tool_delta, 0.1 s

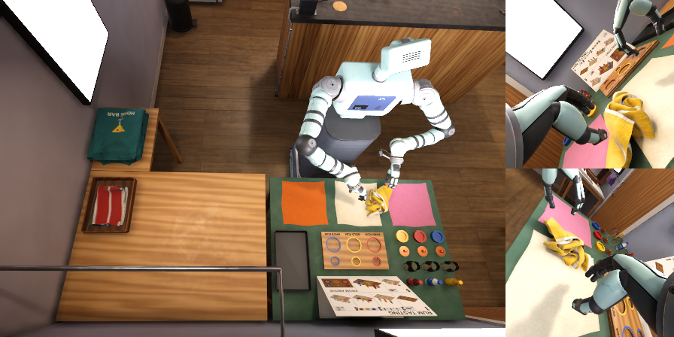R 609 1378 409, 0 100 1, 84 0 -54, 44, tips 12 11 104, 18 67 105, 3 68 105. L 800 1375 475, -1 91 -42, 6 42 90, 40, tips 13 -13 105, 18 -66 106, 3 -65 106. Base. Camera 1495, 4 93 37, 100 -4 0

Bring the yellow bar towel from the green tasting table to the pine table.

R500500500t500500500i500500500m500500500 L511513507509492489499t500500500i500500500m500500500 B500500500
